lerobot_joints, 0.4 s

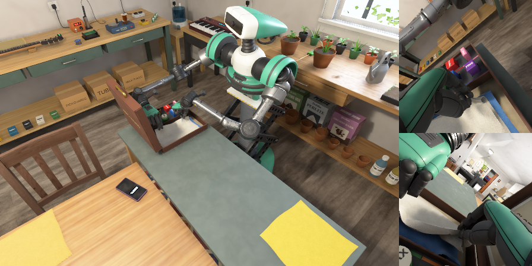R joints 59 37 -38 69 113 -79 -77, 571 -140 851, 1 45 -89, 0 89 45, 0, tips 15 41 126, 23 52 126, 5 51 126, -10 42 56, -22 42 51. L joints 62 11 -63 98 66 -73 -19, 408 -148 833, -1 -2 -100, 1 100 -2, 0, tips 14 -41 123, 23 -52 126, 6 -51 125, -10 -43 56, -22 -42 51. Torso joints 193. Base. Camera 996 783 1717, -44 -59 -68, -78 63 -4
{"right_j1.pos": 58.6, "right_j2.pos": 36.8, "right_j3.pos": -38.3, "right_j4.pos": 69.2, "right_j5.pos": 113.0, "right_j6.pos": -79.4, "right_j7.pos": -77.4, "right_grip.pos": 0, "right_thumb_x.pos": 15.1, "right_thumb_y.pos": 41.1, "right_thumb_z.pos": 125.8, "right_index_x.pos": 22.7, "right_index_y.pos": 51.8, "right_index_z.pos": 126.1, "right_middle_x.pos": 5.3, "right_middle_y.pos": 50.7, "right_middle_z.pos": 126.2, "right_ring_x.pos": -10.0, "right_ring_y.pos": 42.5, "right_ring_z.pos": 56.1, "right_little_x.pos": -21.8, "right_little_y.pos": 41.7, "right_little_z.pos": 50.7, "left_j1.pos": 62.3, "left_j2.pos": 11.1, "left_j3.pos": -63.0, "left_j4.pos": 97.8, "left_j5.pos": 65.6, "left_j6.pos": -72.9, "left_j7.pos": -19.0, "left_grip.pos": 0, "left_thumb_x.pos": 13.6, "left_thumb_y.pos": -41.3, "left_thumb_z.pos": 122.9, "left_index_x.pos": 23.0, "left_index_y.pos": -51.7, "left_index_z.pos": 126.0, "left_middle_x.pos": 5.7, "left_middle_y.pos": -50.9, "left_middle_z.pos": 124.6, "left_ring_x.pos": -9.8, "left_ring_y.pos": -43.0, "left_ring_z.pos": 56.0, "left_little_x.pos": -21.9, "left_little_y.pos": -41.9, "left_little_z.pos": 51.2, "t1.pos": 192.9, "forward.pos": 0.0, "left.pos": 0.0, "turn_left.pos": 0.0}

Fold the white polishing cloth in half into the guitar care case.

{"right_j1.pos": 59.7, "right_j2.pos": 38.0, "right_j3.pos": -38.7, "right_j4.pos": 69.0, "right_j5.pos": 111.8, "right_j6.pos": -80.9, "right_j7.pos": -76.8, "right_grip.pos": 0, "right_thumb_x.pos": 17.9, "right_thumb_y.pos": 71.5, "right_thumb_z.pos": 112.7, "right_index_x.pos": 19.5, "right_index_y.pos": 37.0, "right_index_z.pos": 120.0, "right_middle_x.pos": 4.3, "right_middle_y.pos": 35.9, "right_middle_z.pos": 118.0, "right_ring_x.pos": -10.0, "right_ring_y.pos": 42.0, "right_ring_z.pos": 56.3, "right_little_x.pos": -21.1, "right_little_y.pos": 40.9, "right_little_z.pos": 51.2, "left_j1.pos": 61.6, "left_j2.pos": 10.4, "left_j3.pos": -62.2, "left_j4.pos": 97.6, "left_j5.pos": 66.2, "left_j6.pos": -71.1, "left_j7.pos": -20.0, "left_grip.pos": 0, "left_thumb_x.pos": 18.1, "left_thumb_y.pos": -62.9, "left_thumb_z.pos": 113.4, "left_index_x.pos": 19.8, "left_index_y.pos": -37.5, "left_index_z.pos": 119.9, "left_middle_x.pos": 5.1, "left_middle_y.pos": -40.2, "left_middle_z.pos": 118.7, "left_ring_x.pos": -9.9, "left_ring_y.pos": -43.1, "left_ring_z.pos": 55.7, "left_little_x.pos": -21.5, "left_little_y.pos": -41.7, "left_little_z.pos": 51.5, "t1.pos": 192.9, "forward.pos": 0.0, "left.pos": 0.1, "turn_left.pos": 0.0}
